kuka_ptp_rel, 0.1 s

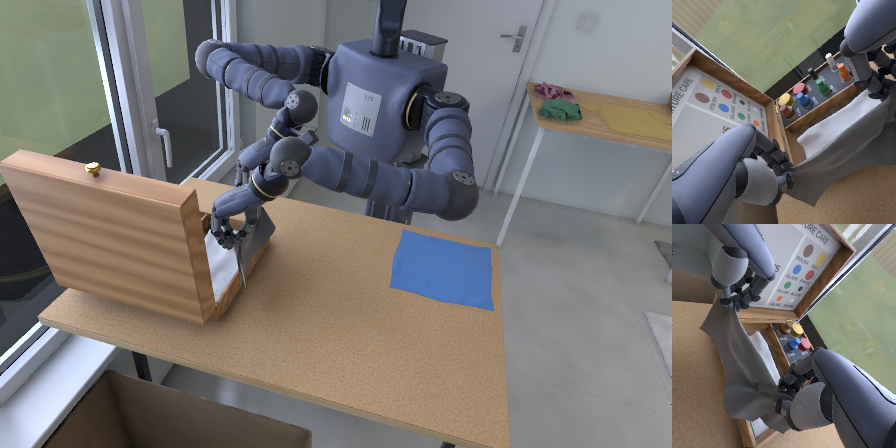R joints 100 9 -93 105 65 -101 113, 489 31 1004, 0 1 -100, 94 -35 0, 0, tips 15 42 123, 20 56 125, 4 57 125, -12 52 122, -28 54 109. L joints 84 40 -74 87 86 -65 -9, 621 135 1004, 4 3 -100, -60 80 0, 0, tips 16 -42 122, 20 -56 125, 4 -56 124, -12 -53 122, -28 -55 109. Torso joints 662. Base. Camera 1036 742 1569, -62 -53 -58, -69 71 9

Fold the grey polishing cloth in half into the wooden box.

R: PTP_REL {A1 -0.26, A2 0.98, A3 -0.15, A4 0.14, A5 -0.27, A6 -0.21, A7 0.50}
L: PTP_REL {A1 0.02, A2 -1.94, A3 0.07, A4 -2.07, A5 0.37, A6 -0.14, A7 -1.47}
